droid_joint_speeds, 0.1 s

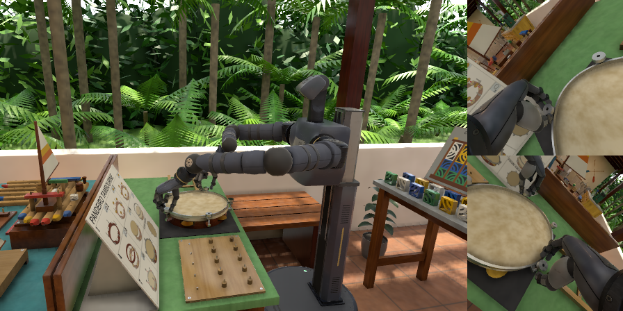R joints 83 31 -88 113 46 -77 72, 532 -34 66, 5 0 -100, 97 24 5, 34, tips 16 22 124, 24 71 125, 6 71 125, -10 40 63, -21 40 58. L joints 96 36 -107 76 78 -43 32, 701 179 68, 4 -1 -100, -96 29 -4, 15, tips 14 -31 124, 25 -61 126, 5 -61 125, -10 -40 61, -20 -39 55. Torso joints 600. Base. Camera 652 1300 581, -17 -95 -26, -99 17 4

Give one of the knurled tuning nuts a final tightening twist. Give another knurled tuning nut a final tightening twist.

[0.01, 0.06, 0.01, -0.03, 0.11, 0.20, -0.33, 0.65, 0.000, 0.000, 0.000, 0.000, 0.000, 0.000, 0.000, 0.000, 0.000, 0.000, 0.000, 0.013, 0.000, 0.000, 0.000, -0.33, 0.02, 0.50, -0.49, 1.24, -0.09, -2.35, 1.00, 0.000, 0.000, 0.000, 0.000, 0.000, 0.000, 0.000, 0.000, 0.000, 0.000, 0.000, 0.000, 0.000, 0.000, 0.000, 0.000, 0.000, 0.000, 0.00]
